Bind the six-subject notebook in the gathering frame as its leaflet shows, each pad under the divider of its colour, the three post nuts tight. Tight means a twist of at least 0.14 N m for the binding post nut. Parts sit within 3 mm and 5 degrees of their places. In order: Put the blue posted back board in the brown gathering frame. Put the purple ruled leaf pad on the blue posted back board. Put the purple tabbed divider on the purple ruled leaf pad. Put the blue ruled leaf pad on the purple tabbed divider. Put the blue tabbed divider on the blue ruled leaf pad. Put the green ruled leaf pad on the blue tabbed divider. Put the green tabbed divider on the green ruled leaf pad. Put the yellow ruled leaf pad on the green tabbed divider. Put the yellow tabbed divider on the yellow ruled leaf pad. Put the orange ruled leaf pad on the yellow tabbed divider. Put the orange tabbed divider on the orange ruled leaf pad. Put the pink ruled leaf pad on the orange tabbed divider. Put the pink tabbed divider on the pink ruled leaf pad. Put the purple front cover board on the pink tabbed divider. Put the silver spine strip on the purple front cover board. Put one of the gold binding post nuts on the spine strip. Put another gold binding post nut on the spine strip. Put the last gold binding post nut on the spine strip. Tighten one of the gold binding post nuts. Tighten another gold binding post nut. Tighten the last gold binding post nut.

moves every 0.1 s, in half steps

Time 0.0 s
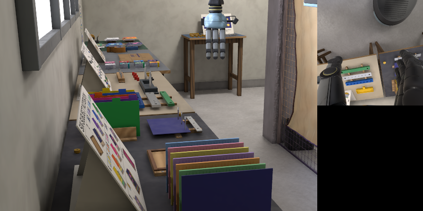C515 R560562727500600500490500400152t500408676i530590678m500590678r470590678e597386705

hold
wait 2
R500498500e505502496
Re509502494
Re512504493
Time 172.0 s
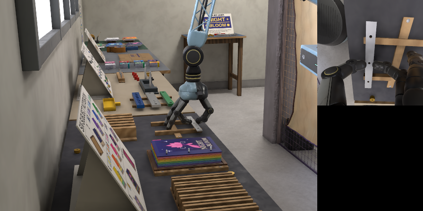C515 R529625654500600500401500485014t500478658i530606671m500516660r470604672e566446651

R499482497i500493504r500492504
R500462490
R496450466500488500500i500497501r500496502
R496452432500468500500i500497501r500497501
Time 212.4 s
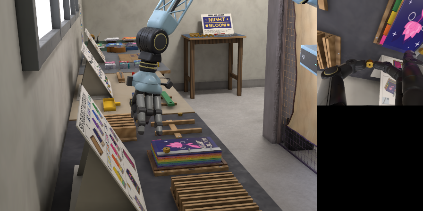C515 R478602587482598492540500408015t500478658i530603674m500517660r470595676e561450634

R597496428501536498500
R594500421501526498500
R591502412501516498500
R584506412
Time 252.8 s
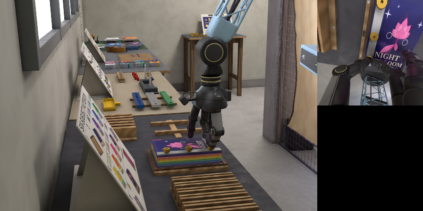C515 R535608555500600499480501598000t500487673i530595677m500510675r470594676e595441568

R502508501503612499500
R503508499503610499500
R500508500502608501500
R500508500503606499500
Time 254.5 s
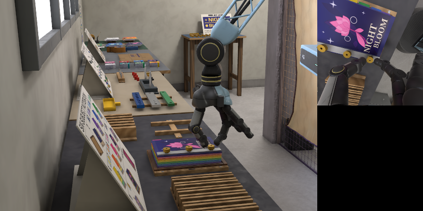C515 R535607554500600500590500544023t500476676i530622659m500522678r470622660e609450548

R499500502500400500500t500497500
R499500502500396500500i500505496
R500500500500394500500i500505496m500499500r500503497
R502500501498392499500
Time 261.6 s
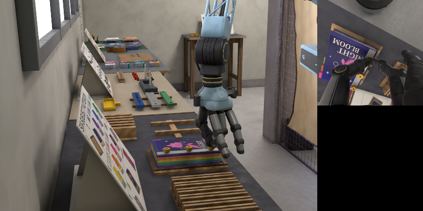C515 R536608553500600500543500410000t500487672i530595676m500510675r470602674e571443607

R498506503501616498500
R499508504500618500500
R499508504502620501500
R499508504501624498500
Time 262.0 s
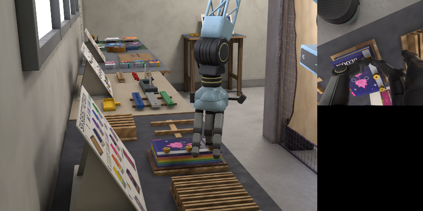C515 R535608553500600499463499407000t500487672i530595676m500510675r470602674e577440597

R501508506501626498500
R503508507501626498500
R504508505503626499500
R504508505503626499500
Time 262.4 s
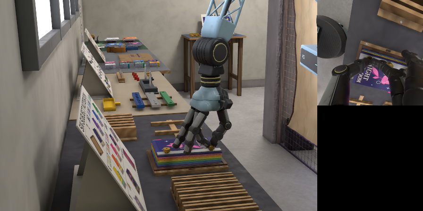C515 R535608554500600499405500470000t500487672i530595676m500510675r470602674e583439587

R506508506501626498500
R507508504501626498500
R507508504501626498500
R508508503503624499500
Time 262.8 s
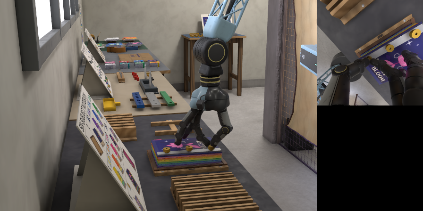C515 R534608554500600499411501546000t500487673i530595676m500510675r470602674e590440576

R508508503503622499500
R507508500501620498500
R507508500501620498500
R506508499501618498500
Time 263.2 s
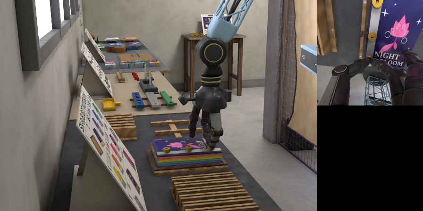C515 R535608555500600499487501599000t500487673i530595676m500509675r470602674e597442566

R506508499503614499500
R504508498503610499500
R504508498503608499500
R502508497501596498500
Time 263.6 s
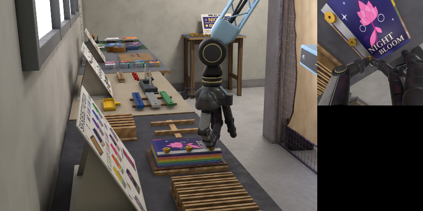C515 R536608555500600499561501579000t500487673i530595676m500510675r470602674e604446555

R502508497501578498500
R501508498500552500500
R501508498502526501500
hold
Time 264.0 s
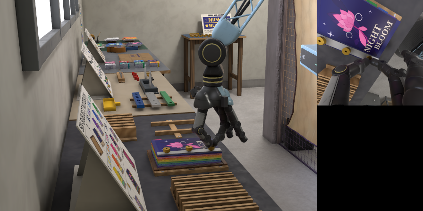C515 R536608555500600499587501550000t500487673i530595676m500509675r470602674e608448550

hold
R498506499r500506497
R498504499t500506497i500508497m500484492
R498500499t500496501i500517491m500500499r500511492
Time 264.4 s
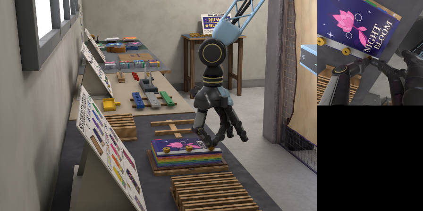C515 R536608555500600500587500550000t500487673i530595676m500510675r470604673e608449550

R497498498500494500500t500489503i500522487m500512502r500515489
R497498498500460500500t500487504i500516489m500514503
R498498499500424500500t500487504i500513490m500513503r500512490
R500500500498402499500t500494501i500509493m500506501
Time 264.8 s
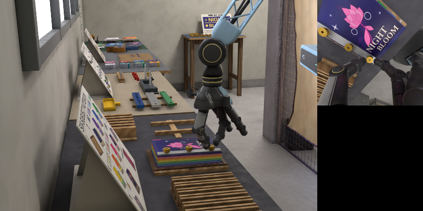C515 R536608554500600500571500571022t500476676i530619662m500522678r470620661e606447553

R500498500498396499500t500499500m500501500
R500500500500392500500
R500500500500390500500
R503500499498388499500
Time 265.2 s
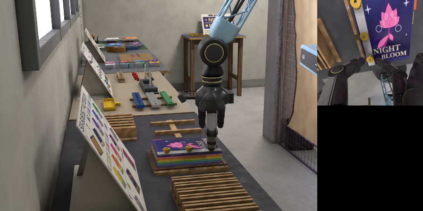C515 R536608554500600500501500600025t500474676i530623658m500523678r470624657e599443563

R500500500498388499500
R500498500498386499500
R500500500500384500500
R502500501497384501500
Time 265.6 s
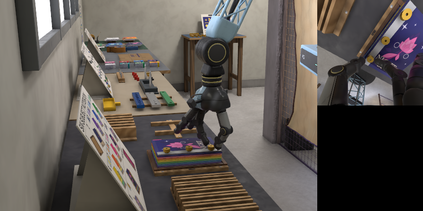C515 R536608554500600500435500576025t500474676i530623658m500523678r470624657e592440573

R502500501498384499500
R499500502498384499500
R500500500500384500500
R500500500498386499500
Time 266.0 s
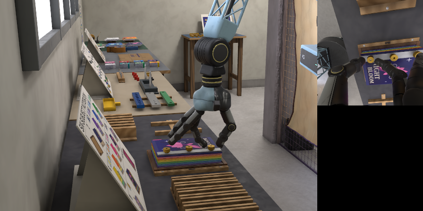C515 R536608554500600500400500492025t500474676i530623658m500523678r470624657e586439583

R502500501498386499500
R499500502498384499500
R500500500497384501500
R500500500497384501500
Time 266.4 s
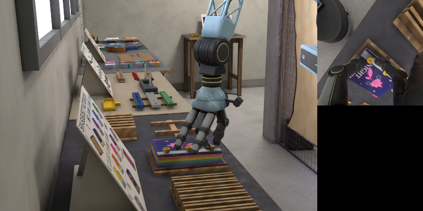C515 R536608554500600500440500420025t500474676i530623658m500523678r470624657e579440594

R501500503500386500500
R499500502500386500500
R500500500500384500500
R500502500498384499500
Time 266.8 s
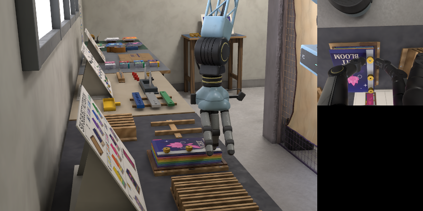C515 R536608554500600500518500402025t500474676i530623658m500523678r470624657e573442605

R500502500498388499500
R500500500497390501500
R500500500499392502500
R500500500499394502500
